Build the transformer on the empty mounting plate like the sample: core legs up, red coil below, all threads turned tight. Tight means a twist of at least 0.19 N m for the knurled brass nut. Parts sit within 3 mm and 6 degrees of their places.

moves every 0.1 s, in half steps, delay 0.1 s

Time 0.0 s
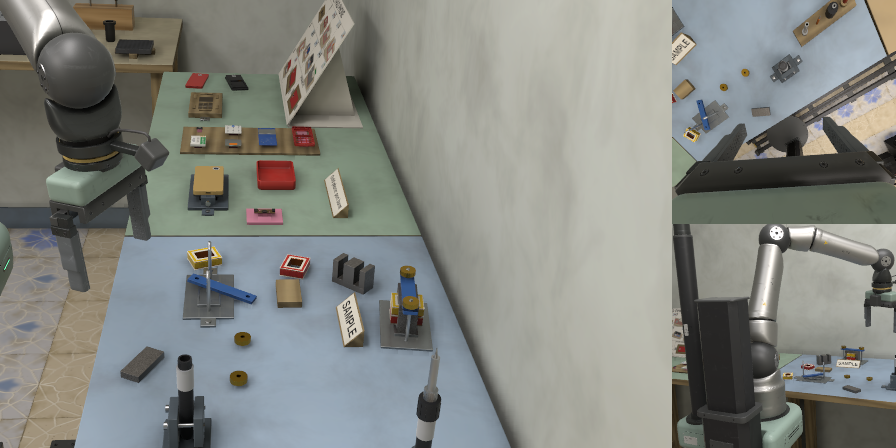C527 R445625463509600504462507408110e385546530

hold
B500505500
B500516500
B500531500
B500544500
B500553501
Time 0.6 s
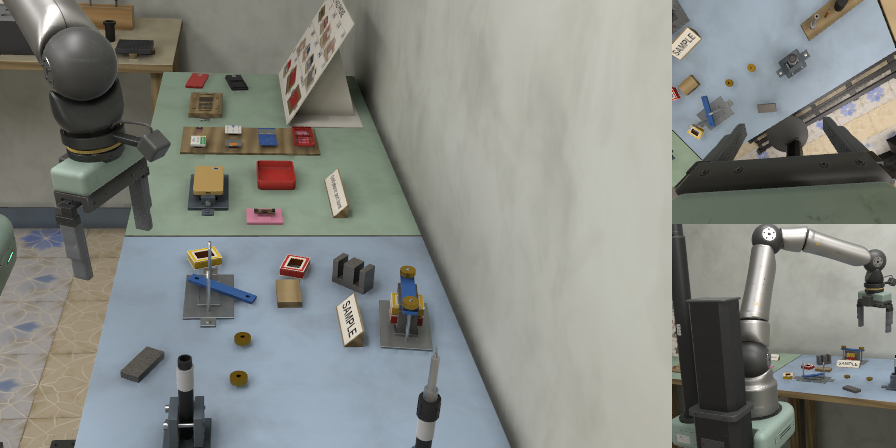C527 R444625472509600504462507408110e384546536

B500555501
B500553500
B500545500
B500534500
B500519500
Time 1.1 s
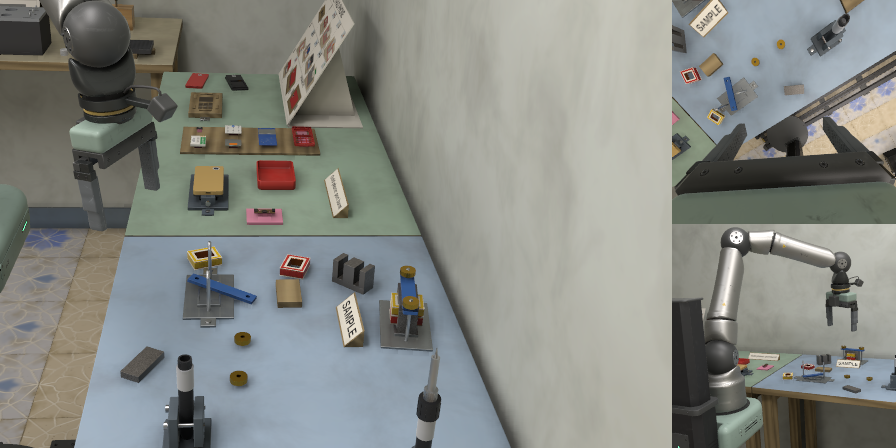C527 R441625500509600503462506408110e380546565

hold
hold
hold
hold
hold
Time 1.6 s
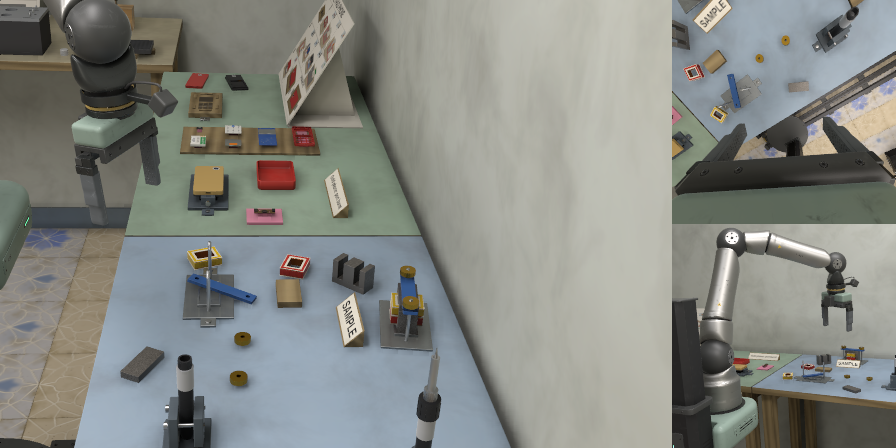C527 R440625503509600504462507408110e380546569

hold
R508510512498500501495
R516522526498498501483
R529536548496496499500
R540550563493496498486
R545558572492494500500
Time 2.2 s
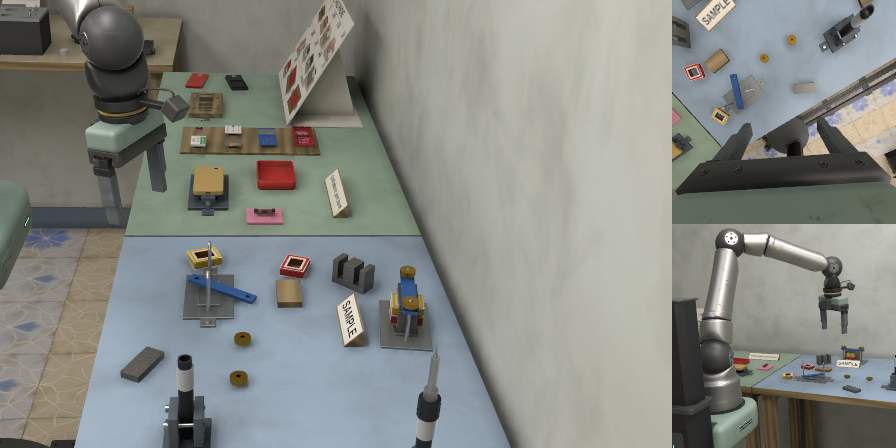C527 R444630509509600502464505407093e380546572

R545560574492494500487
R545558574493496498500
R546558576493496498487
R545562574494494500500
R543566568493494498494
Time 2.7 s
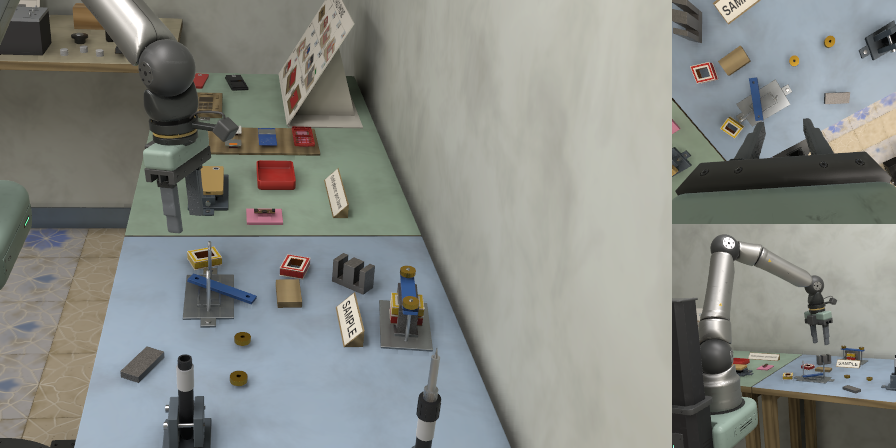C527 R456646529509599495468498405053e386550583

R535572554495496497500
R525580541498498499500
R513586523498498501500
R505584511
R503566503
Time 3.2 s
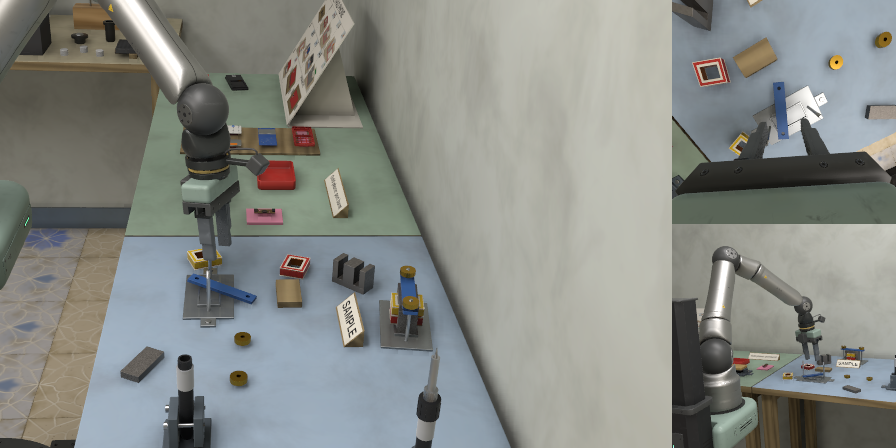C527 R465667543510599491471494404047e398559592

R500544500
R498522499
hold
hold
hold
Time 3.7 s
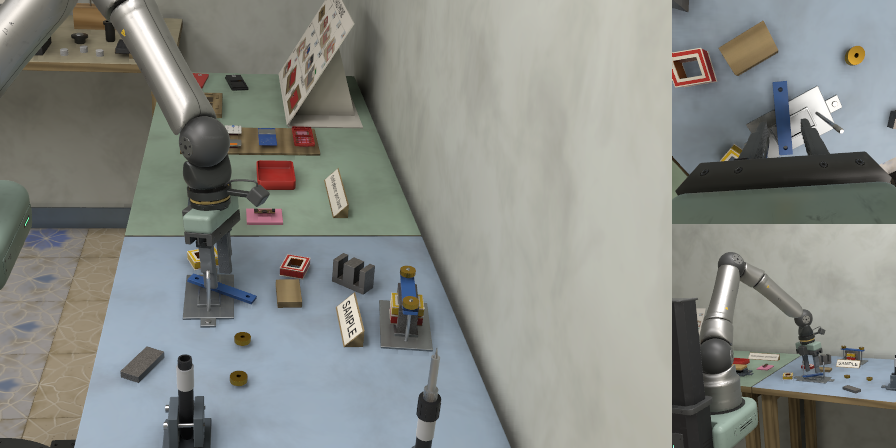C527 R465678543510599491472494404047e403563591

hold
R504506501499500498500
R508514500
R508518498
R507518496
hold
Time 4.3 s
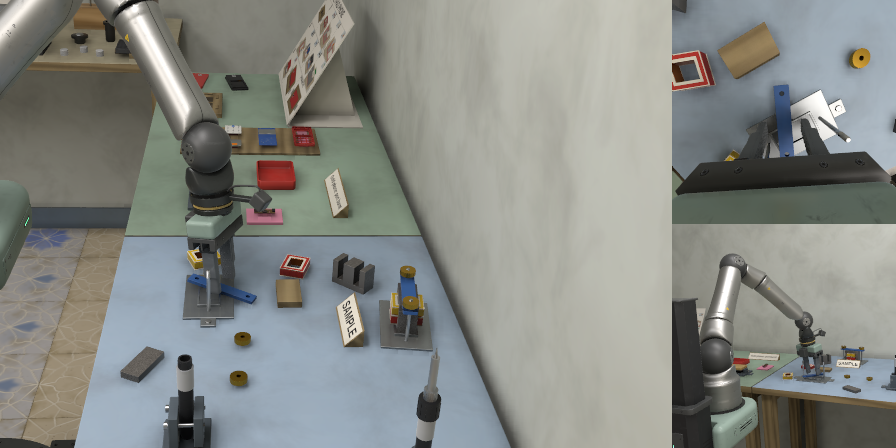C527 R466681543511599491472494404047e405565591

hold
R500500500
R500500500500500500460
R500500500500500500460
R500500500500500500464
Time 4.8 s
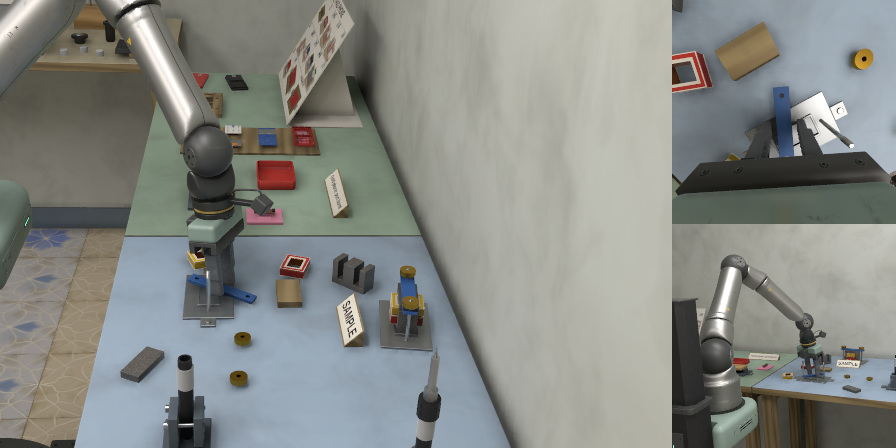C527 R467682542511599491472494404022e406566591

hold
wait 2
R502486499500496500500
R504472499500492500500
R510468499501480498500
R516474499501468498500
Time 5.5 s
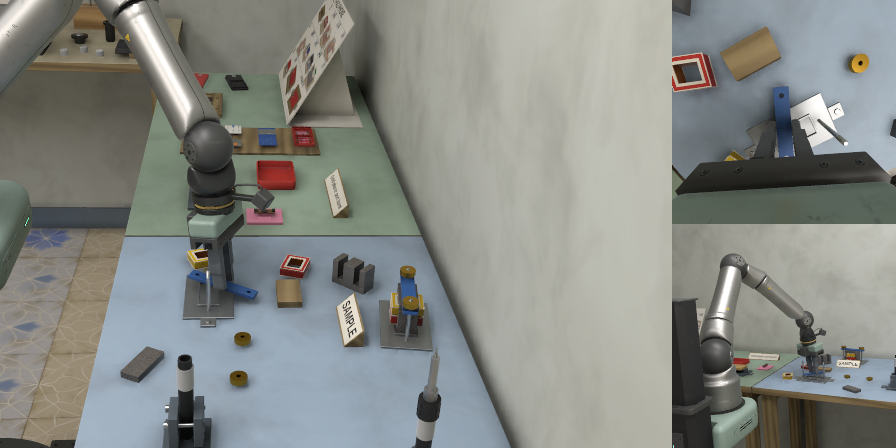C527 R467679542511599491474494404021e405564591

R520482496501464498500
R520488496501464498500
R520494498501464498500
R520496498501462496500
R518498499501462498500
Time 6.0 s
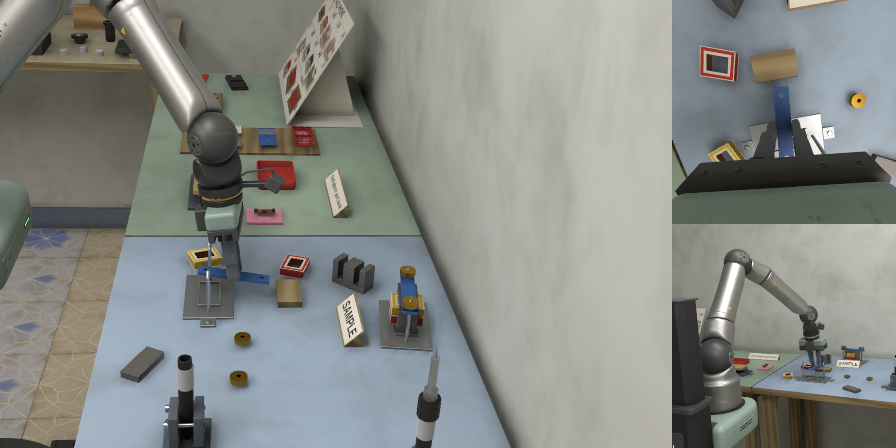C527 R472675542515599497507495400021e404561583

R518498497501464498500
R520500498501464498500
R518500499503462497500
R518498499503462497500
R518498497501464498500
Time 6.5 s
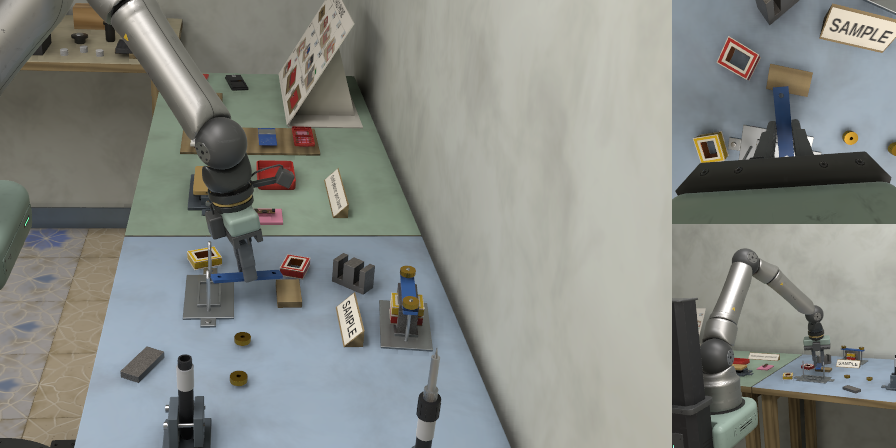C527 R478675541518598504542496409021e406561575

R518500499502462499500
R516500499502462499500
R516498497504464499500
R516498497504464499500
R518500497502462499500
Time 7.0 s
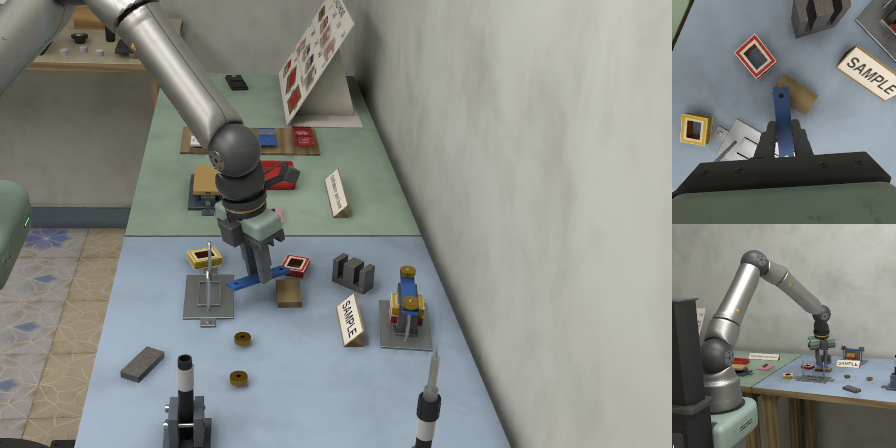C527 R482674541516598513572497430021e409563568

R516500499502462499500
R516500499504464499500
R516500497504464499500
R516500497502462499500
R516498499502462499500
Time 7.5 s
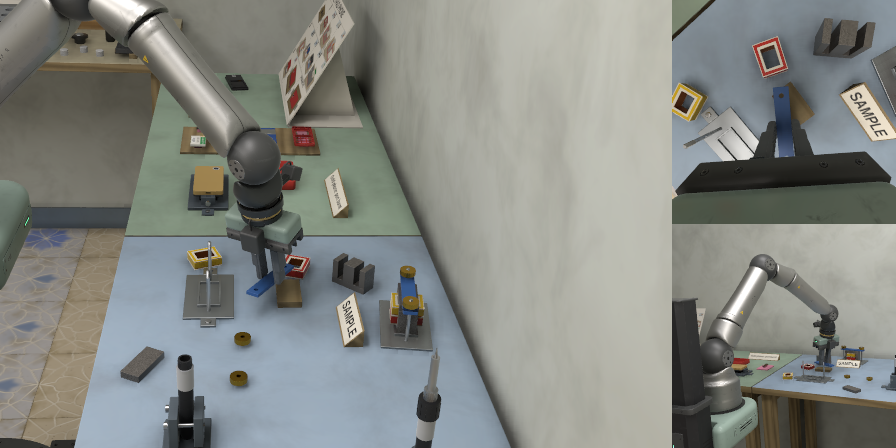C527 R487675540511597520592498460021e413568562

R516498497502464501500
R518500497504464501500
R515502495502462501500
R514504498502464499500
R512518498502472499500
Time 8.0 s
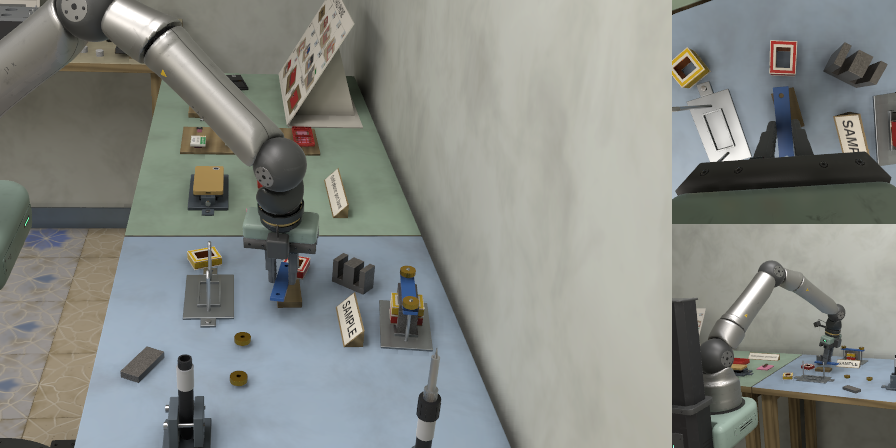C527 R492674539502597525600500495021e418574556

R510530497502480501500
R505530496501488502500
R500520500500496500500
R501508502
hold
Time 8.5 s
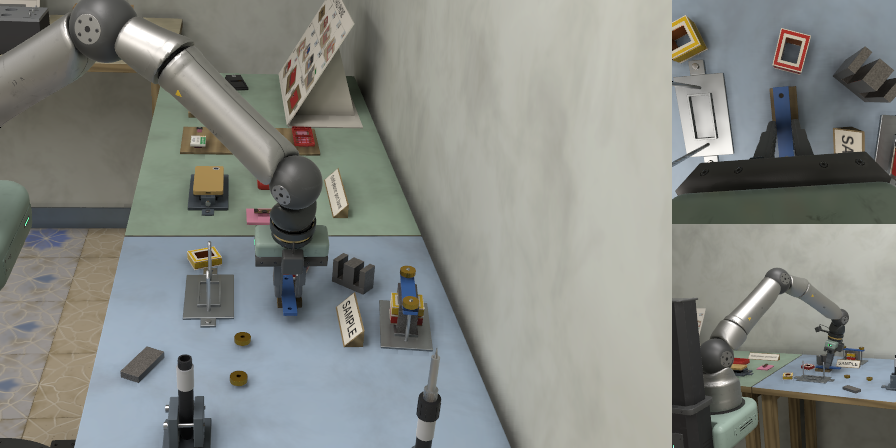C527 R494681539497596526599500512021e422580554

R500500500
hold
R500500500500500500515
hold
hold
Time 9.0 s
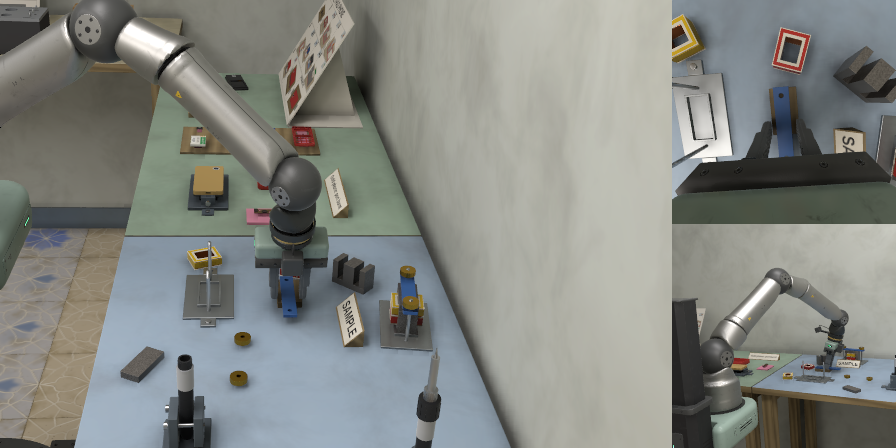C527 R494681539497596526599500512036e422580554

hold
R500498500
R500482500499502498500
R502466501499504498500
R509456508502514493500
R516456512504526486503
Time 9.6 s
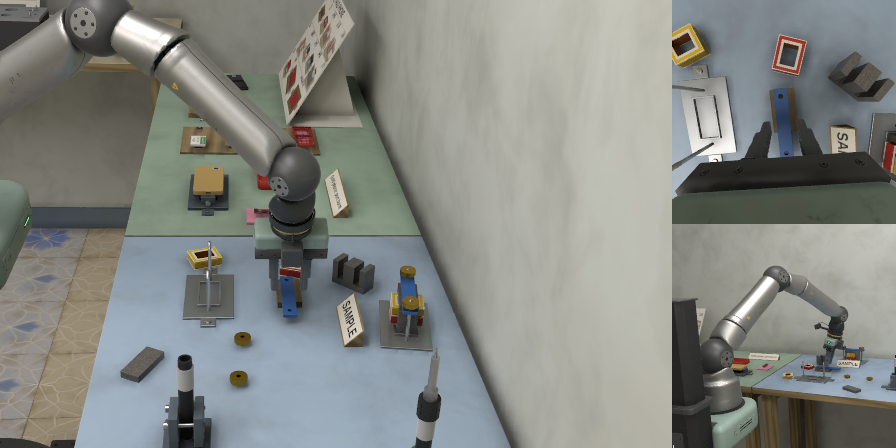C527 R494676539499597526600498509036e421578554

R516464512504534484500
R516478512504536486500
R516486512505534488500
R516488510507534488500
R516490510507536489500
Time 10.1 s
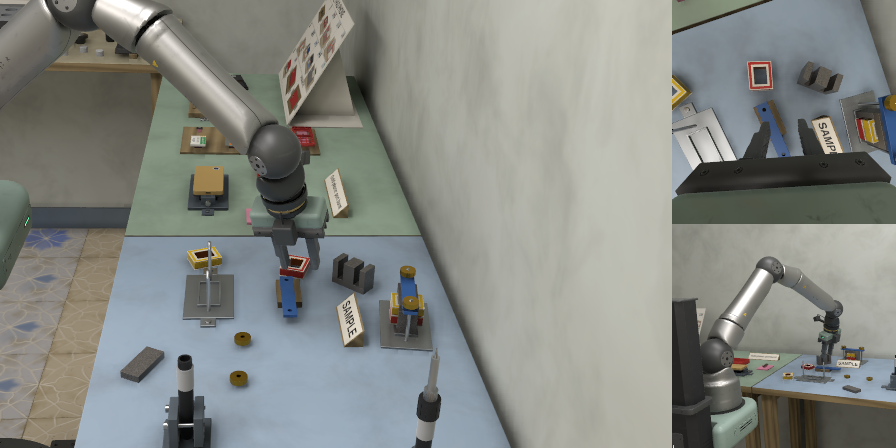C527 R499669542521594527596485477039e414570557

R516492510505536490503
R516494512505536488500
R516494512507536488500
R516496512507534488500
R516496510505534488500
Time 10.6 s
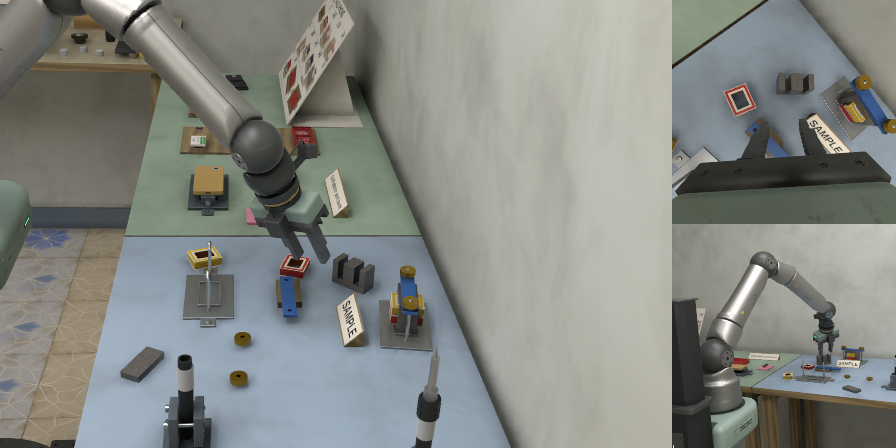C527 R503667545539589522581478445042e410565560

R515498508505536490500
R516498510507536489503
R516498510507536488500
R515498508507536488500
R516498510507534489500
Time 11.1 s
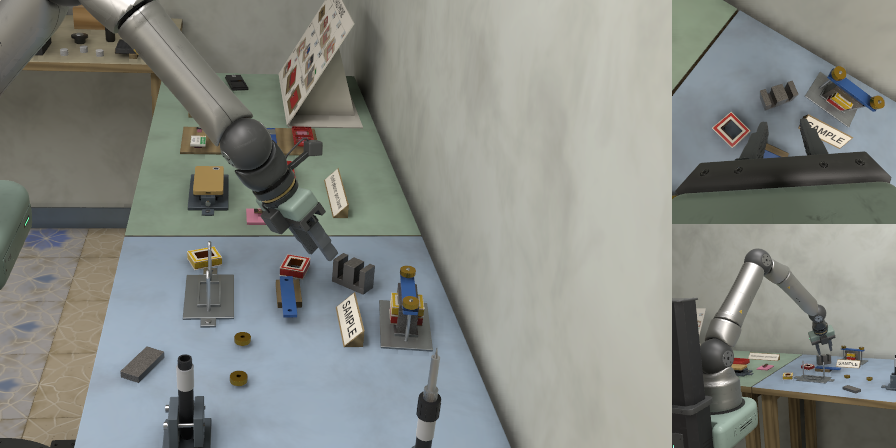C527 R508666548555583511554475420045e407562563

R516498510505534490500
R514498511505536488500
R516498510507536488503
R515498508509534487500
R515500508506534486500
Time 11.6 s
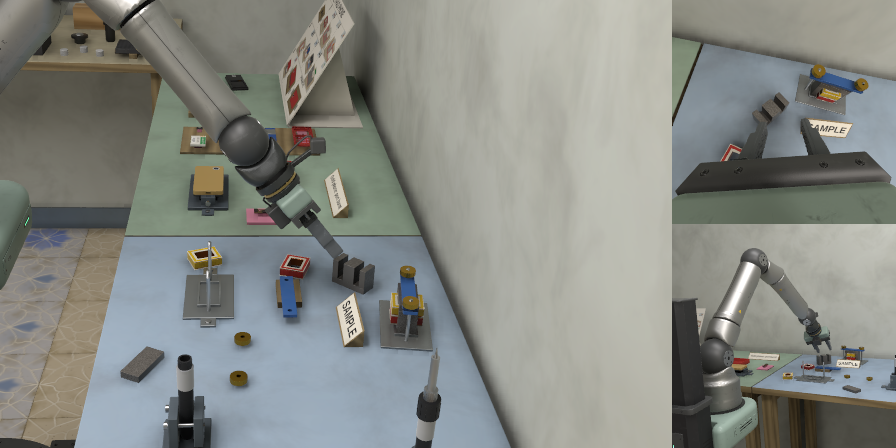C527 R512665551565576496522477405048e407562567

R512496507506534486500
R515494508506534486500
R516496510506534486500
R514498511508534485503
R513496509507532483500
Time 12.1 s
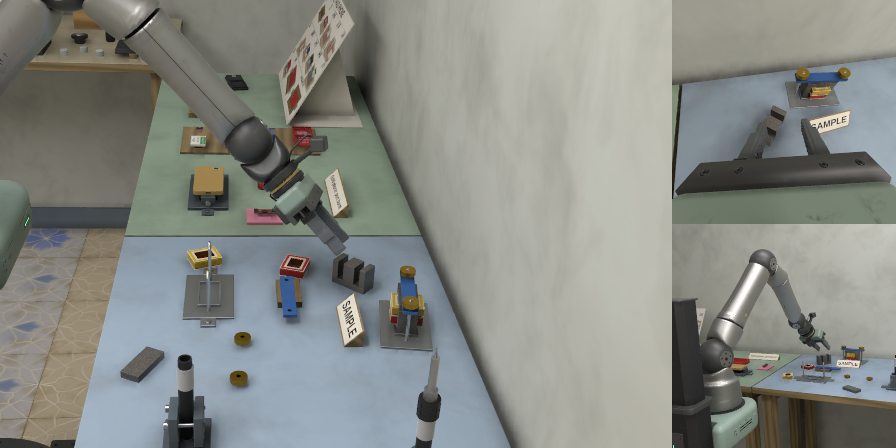C527 R516665553570568478486482403048e408563559

R513496509507532481500
R513500509507532481500
R513504509507532481500
R511510507507532483500
R509514508506530486503
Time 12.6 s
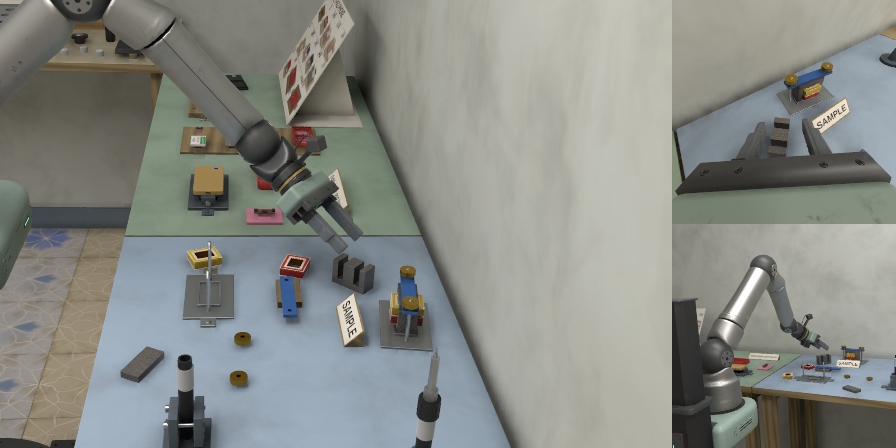C527 R519665555571558460455494411051e413568562

R506522505503522491500
R505526503500512494500
R502516499501506498500
R501506502
R501500502500500500500
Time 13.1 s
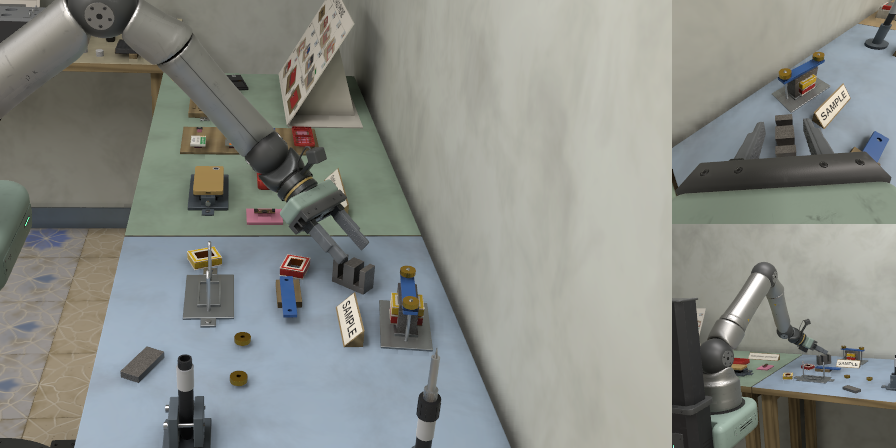C527 R520670556569554451442500419054e419574566

hold
hold
hold
R501508498
R505516494
R508528493
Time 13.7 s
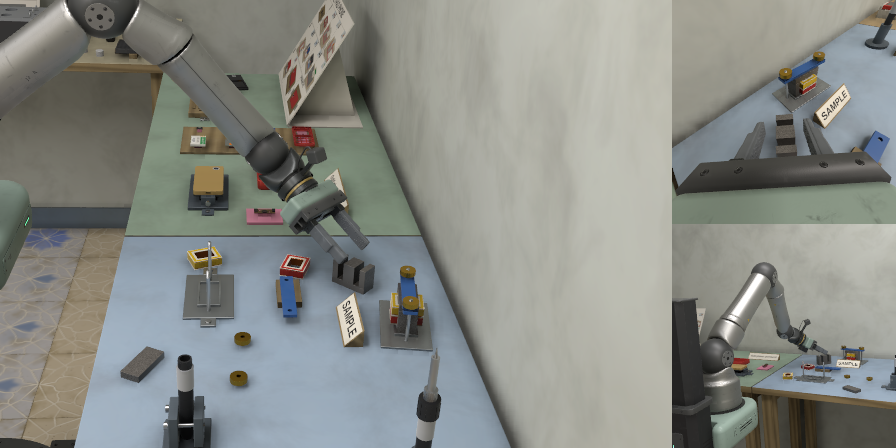C527 R521670556569554451442500418054e419575566

R510534493
R509526495
R505516496
hold
hold
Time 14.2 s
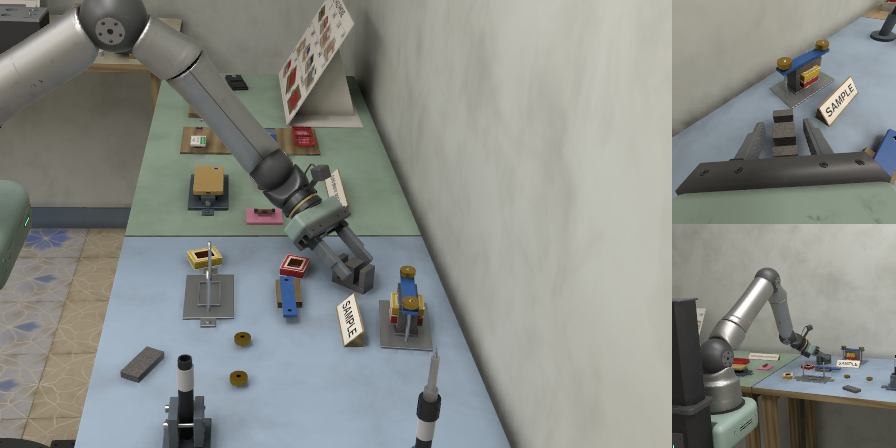C527 R523677555569554451442500419054e423579565

R500500500500500500460
R500502500500500500460
R500502500500500500460
R500500500500500500490
R500500500500500500490
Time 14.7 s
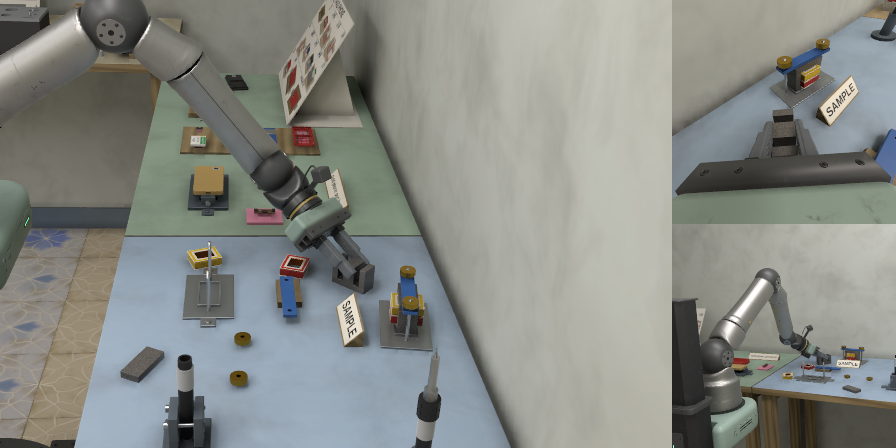C527 R523677555569554451442500418030e423580565

R500500500500500500490
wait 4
R500484500
R500464500
R500428500
R496404499
R484394496499506498500
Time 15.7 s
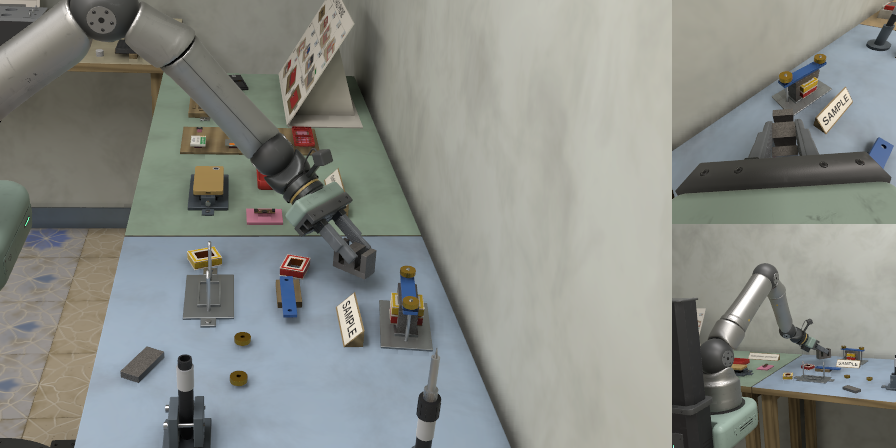C527 R523667555568554451442500418030e420575565

R468404491499514498500
R442432482500524500500
R419462474500532500500
R410484471498536501500
R408494471498538501500
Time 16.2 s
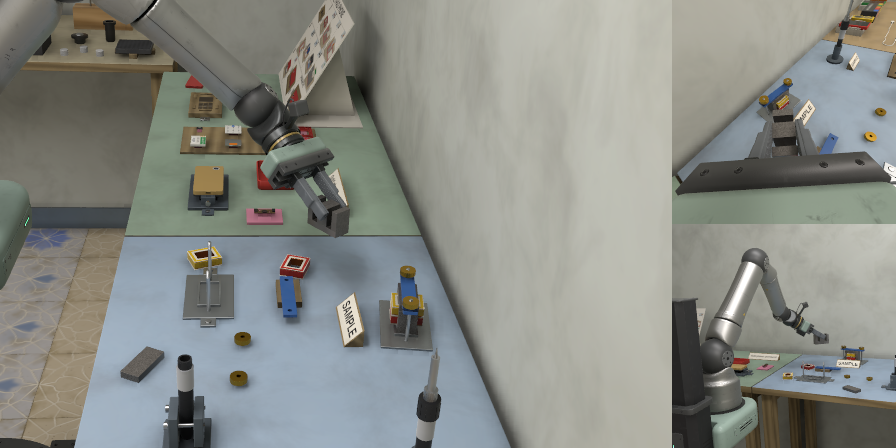C527 R508649550558554439427500431030e407562566

R408498471499538498500
R406500472499538498500
R406500472500538500500
R407500474500538500500
R405504474500538500500
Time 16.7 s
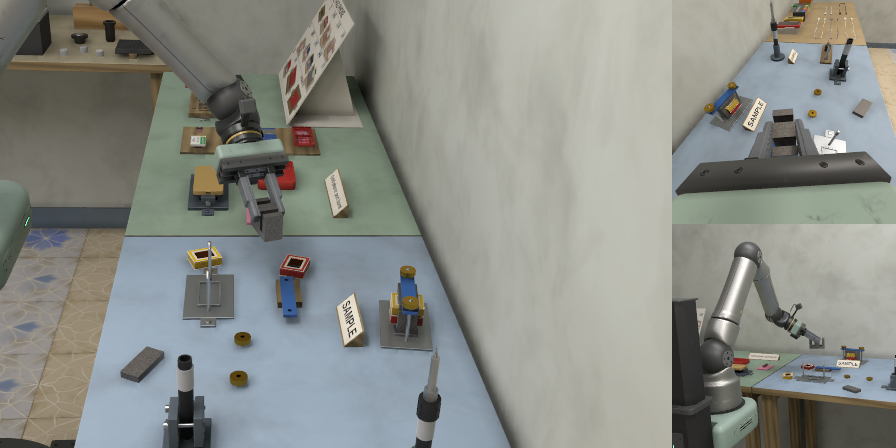C527 R482649543533554423408500461030e399556568

R410512477498538501500e493496496
R425532481498532501500
R445550485500522500500
R468558491500512500500
R487558498498506501500
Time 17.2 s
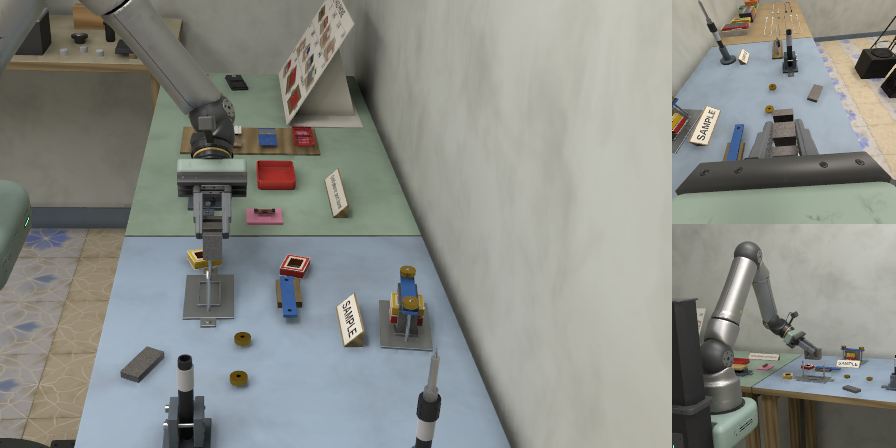C527 R462657537511555417401500487030e399556568

R496558501
R498554501
R499546498
R500534500
R501518502
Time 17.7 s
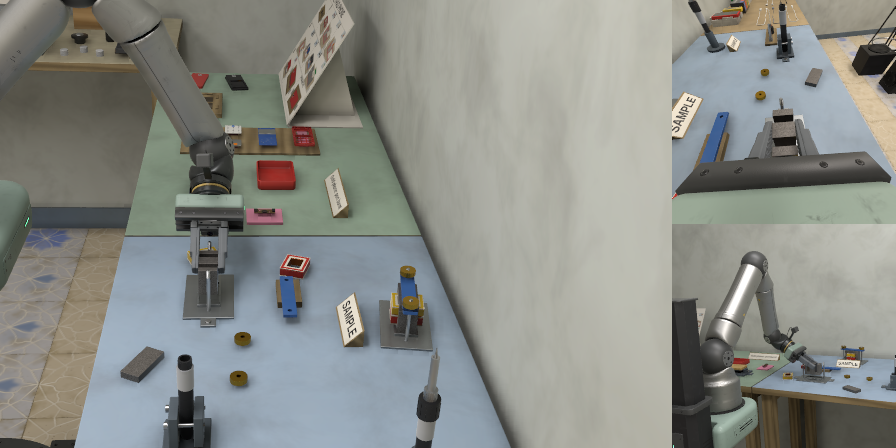C527 R462672537509554416401500489030e409564569

hold
hold
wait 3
R500500500
R502502499499500498500
R502504499
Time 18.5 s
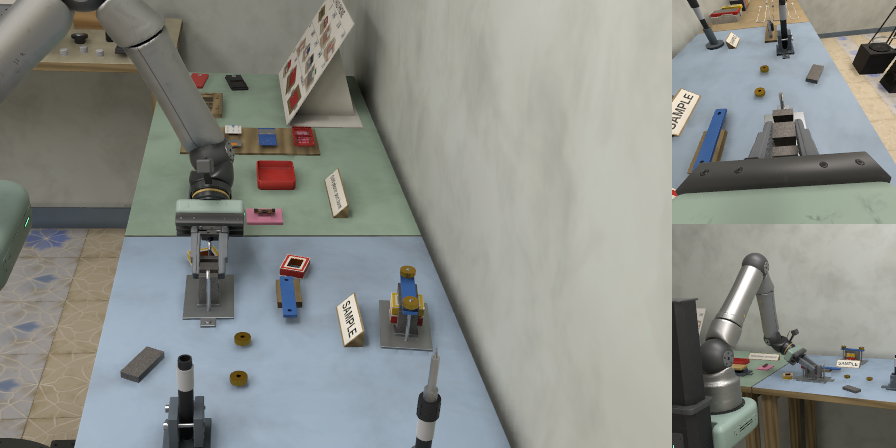C527 R462674537509554416401500489030e411566569

R500508500
R498510501
R498510501
hold
hold
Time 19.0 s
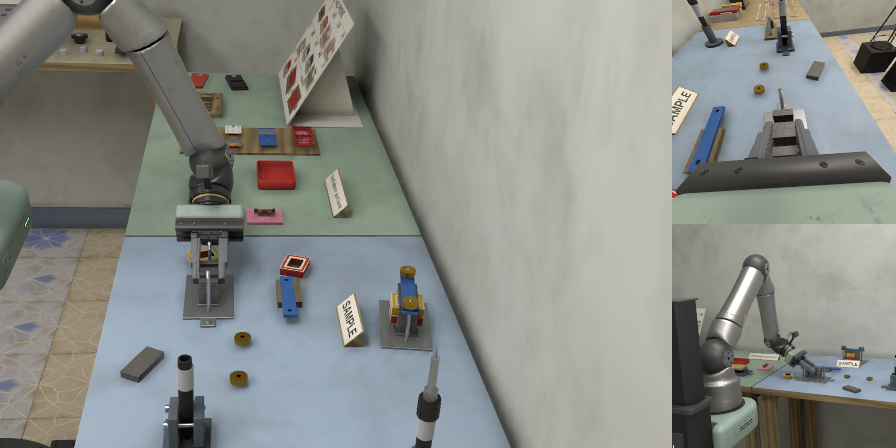C527 R462676537510554416401500489030e412567570

R500502500502500499514
hold
hold
hold
R500498500
R500486500
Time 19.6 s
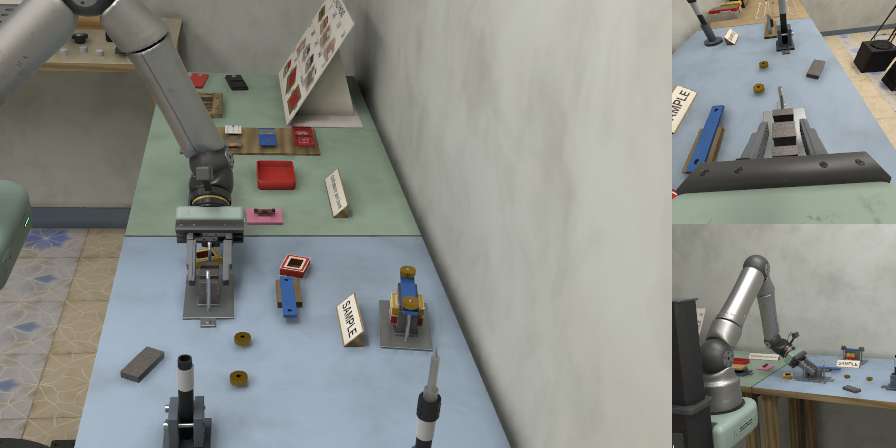C527 R462677537510554417401501489044e412567569

R500470500
R505444503500494500500
R511422507500488500503
R519436515500478500500
R532466524500470500504
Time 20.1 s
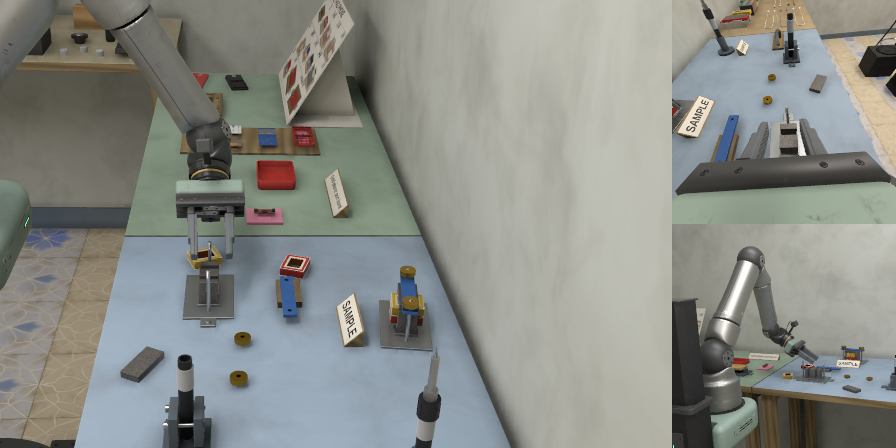C527 R463663538515555418402501482047e404560569

R537488526501464502500e482486495
R535496527500462500500
R535498527500462500500
R536500531500462500504
R536500529502464499500
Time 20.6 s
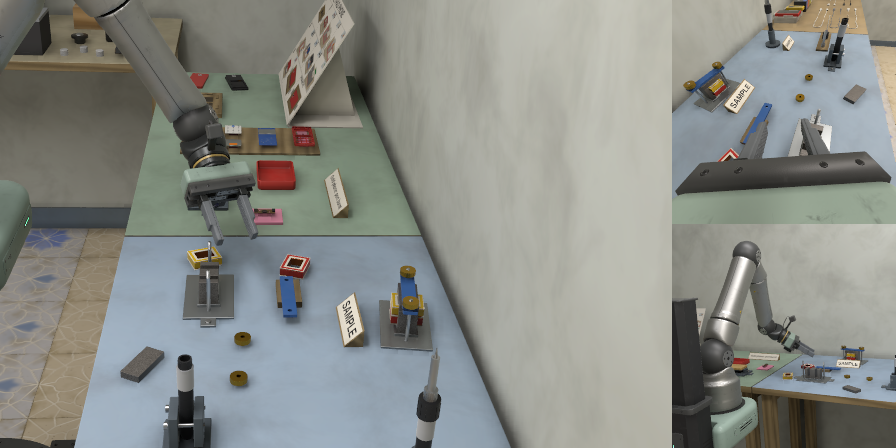C527 R473660546542555428414500450052e398556569

R533502528502464501500
R534500530501462502500
R534498530500462500504
R534500530502462499500
R532500530502462501500
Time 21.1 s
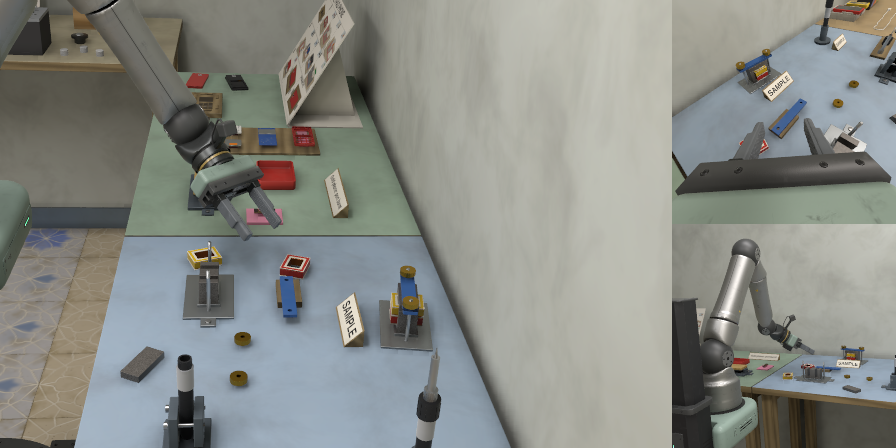C527 R483660554564556447437500423056e396554567

R533500532501462502500
R533502532500462500503
R532510530500464500500
R530520531500464500500
R522544525500472500500
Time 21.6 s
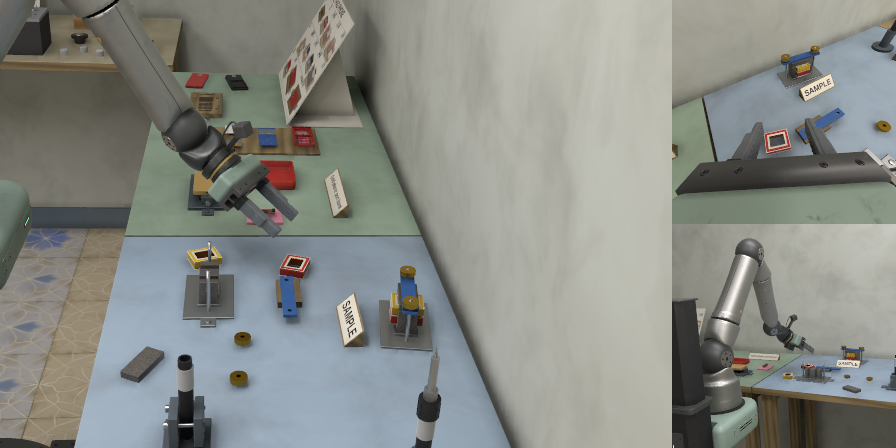C527 R492662562578557473468500405059e396554564

R512568513502484499500
R507566508502492499500
R502548501
R500526500
R500510500
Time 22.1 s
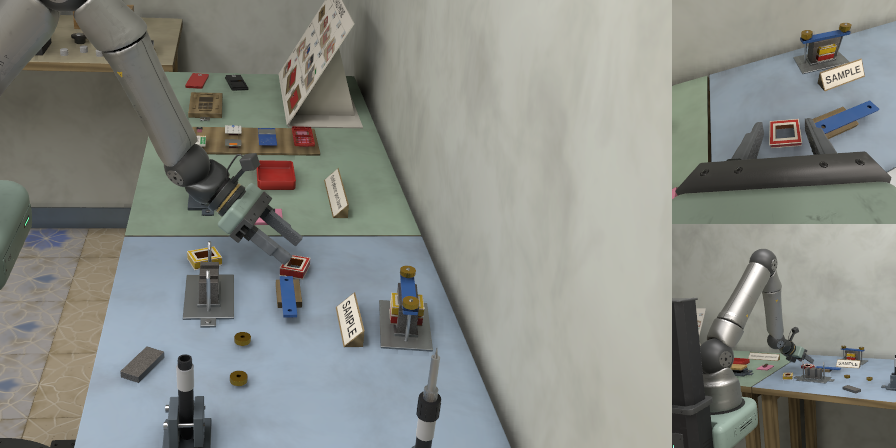C527 R494676565580557482479500402059e407563558

hold
hold
hold
hold
R506512498
R512522498
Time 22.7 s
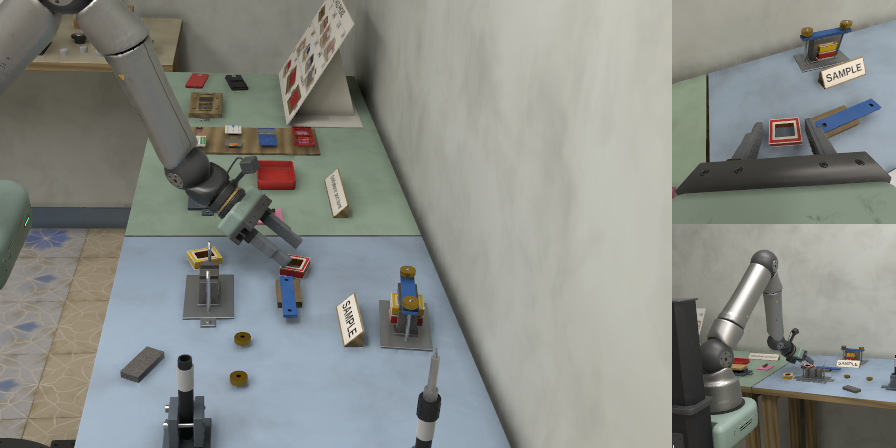C527 R495677565581557482479500402059e408564557

R514526498
R510522497
R506514498
hold
hold
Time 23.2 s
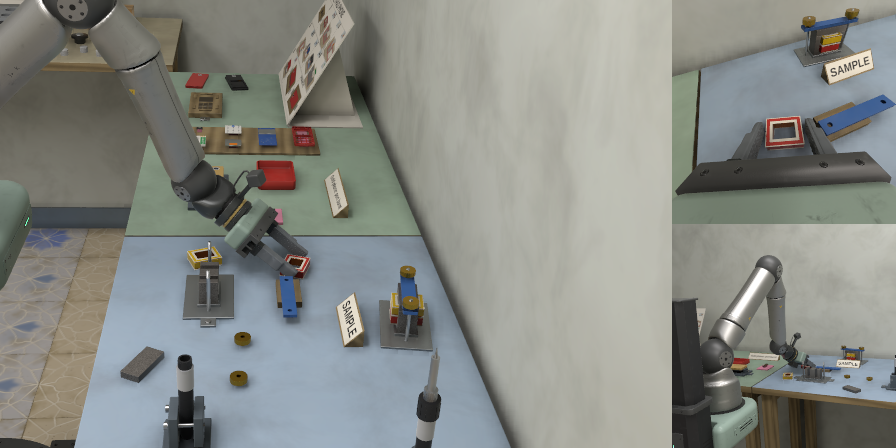C527 R497682565580557482478500402059e413568556

R500500500500498500460
R500500500500498500460
R500500500500500500460
R500500500500500500490
R500500500500500500490
R500500500500500500490
hold
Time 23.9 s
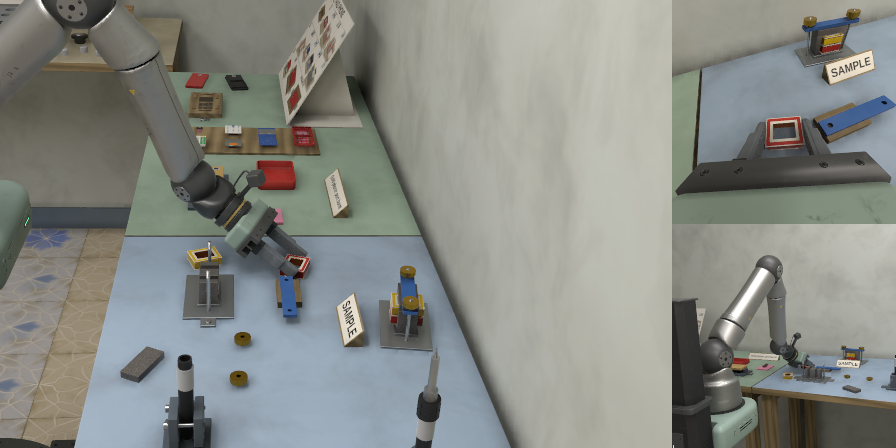C527 R497682565581557483479500402050e413569556

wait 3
R500484500
R500466500
R498436499500502500500
R494416495500506500500
R483420486500518500500
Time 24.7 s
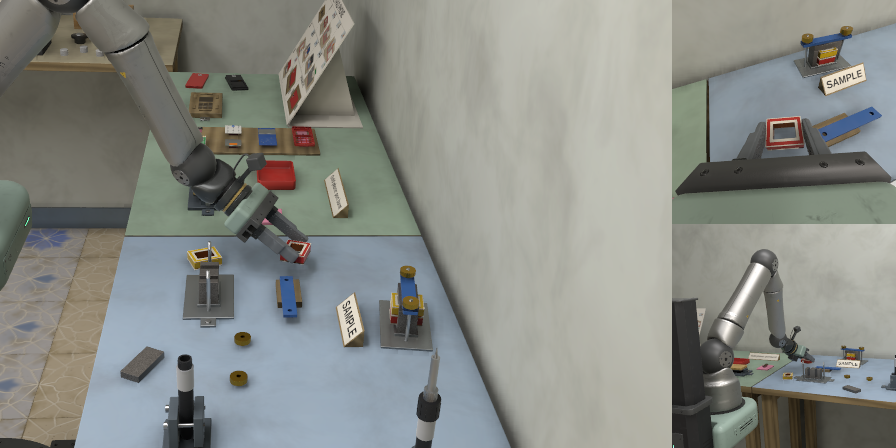C527 R497672564580557482478500402050e408563557

R474438476500530500500
R471460471498534501500
R468476470498536501500
R466490470500538500500
R464496471500538500500
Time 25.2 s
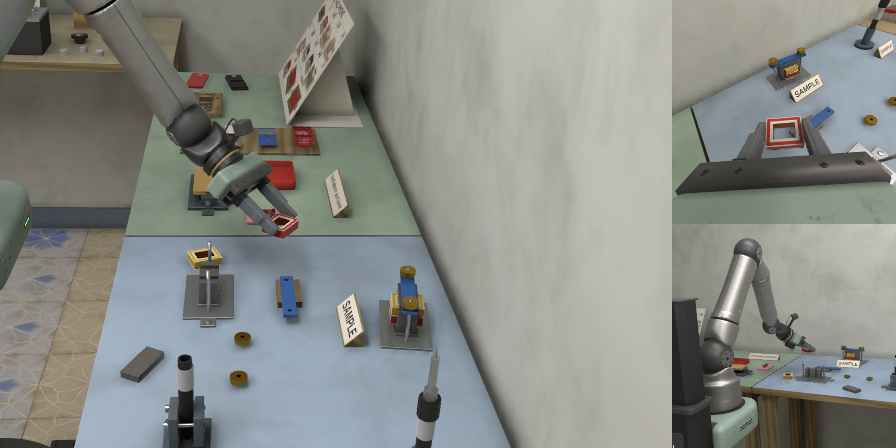C527 R490659558572557460451500413050e396554565

R466500470500536500500
R466500470500536500500
R464500471498536501500
R465500473498536501500
R465500473500536500500
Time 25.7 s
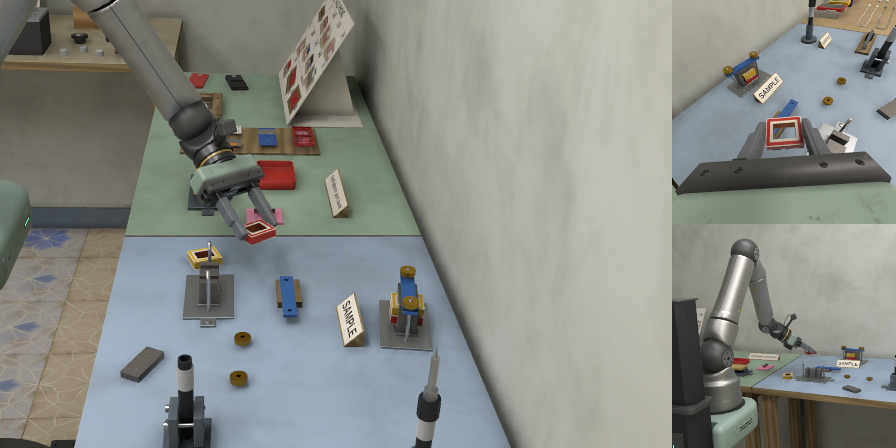C527 R480659550554557438424500435050e396554568

R462500472500536500500
R463498474500536500500
R463500475500536500500
R463504475498536501500
R464510477498536501500
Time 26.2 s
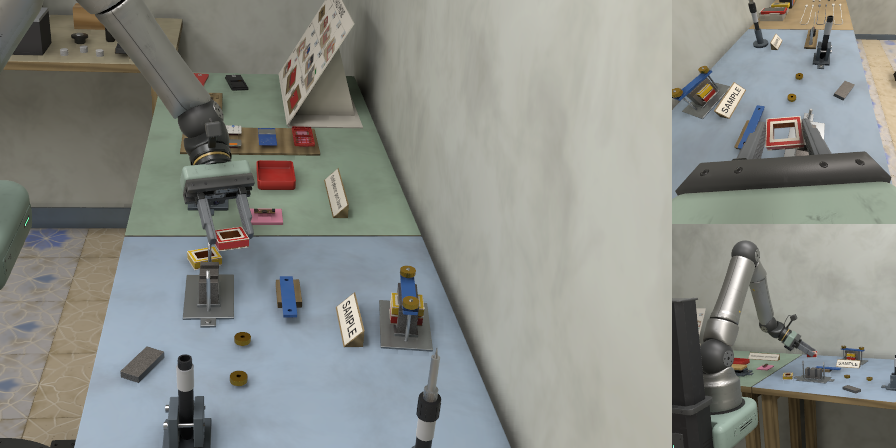C527 R469659542529557423407500464050e398555569

R466524479500534500500
R469536480500528500500
R481538487500518500500
R493534496
R498520499500502500500
